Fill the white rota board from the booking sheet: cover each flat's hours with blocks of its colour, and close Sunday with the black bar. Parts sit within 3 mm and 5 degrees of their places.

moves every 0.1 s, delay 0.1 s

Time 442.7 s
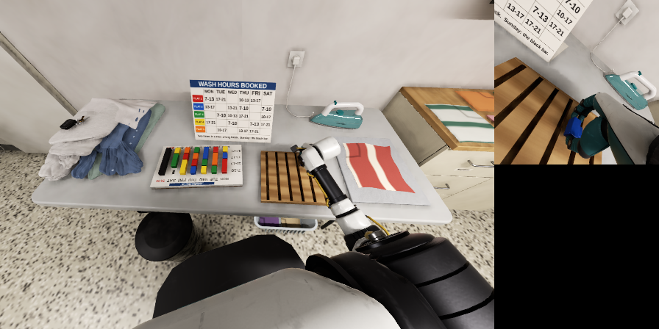C555 R575659371502600496507504600031t515523624i524569625m506569625r490543556l478542550e588620270 E483552

R499504500
R499502500
R499500500
R500501499
hold
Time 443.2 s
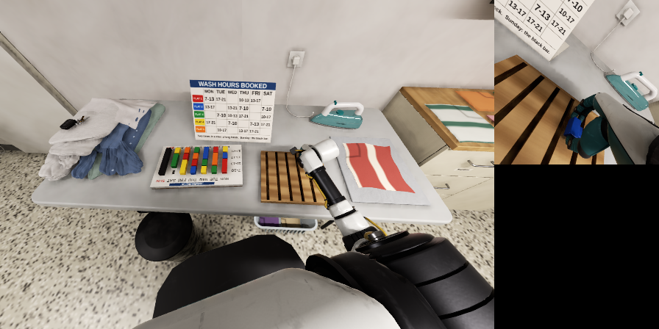C555 R575660371503600497506503600031t515523624i524569625m506569625r490543556l478542550e587621270 E483552

hold
Rt500516496i499492498m500493497
Rt500507499i500496500m500497499
Rt500499500i500501500m500501500
Rt500497500i500503500m500502500
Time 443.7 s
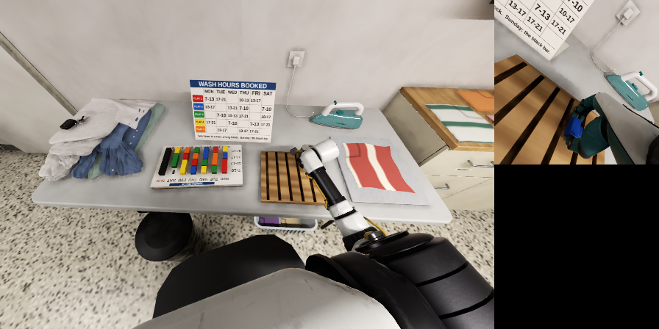C555 R575661371503600497506502600032t514522624i524569626m506569625r490543556l478542550e587621270 E483552

Rt500496500i500505500m500504501
Rt501494500i500508500m500508500r500499502l500499501
Rt501496500i500506500m500506500r500498506l500498505
Rr500499505l500498504
Rr500499503l501499506
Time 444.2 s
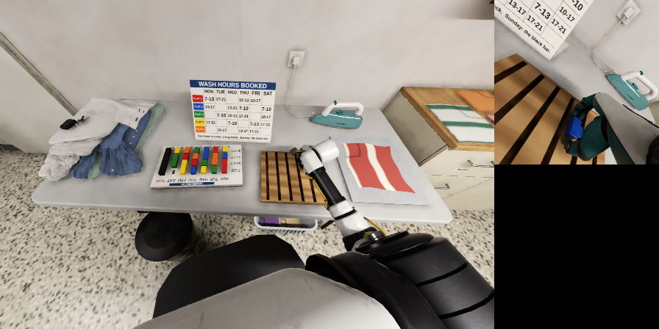C555 R575661371503600497506503600046t515516624i524577626m506577625r490541559l478540553e587621269 E483552

R499490500r500500502
R499479500l501499504
R497473500500500495500r500500502l500500502
R495475499500500489500r500500502
R492481499500499484500l500500501
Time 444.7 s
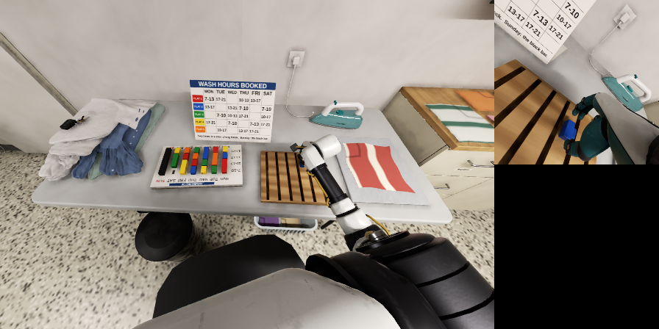C555 R574654371507600497506502600047t515516624i524578626m506577625r490541563l479539559e588620271 E483552

R491488499500499481500r500500502
R491494499499499480500
R492497499499499480500
R493498499499499481500r500499501
R493498499500499481500
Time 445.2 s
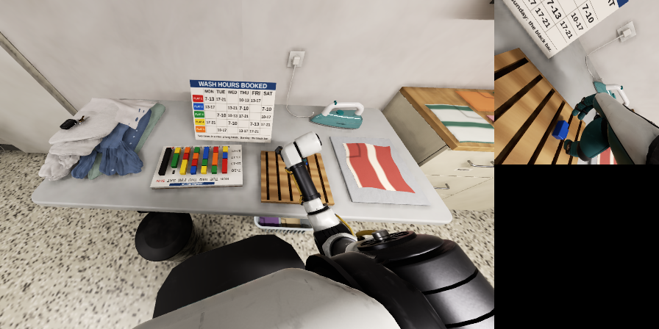C555 R572650371537593497505501600047t515516624i524578626m506577625r490541565l479539560e570627274 E483552

R493499499500499483500
R494500499500499486500
R496499499500499492500
hold
R500498499500500499500
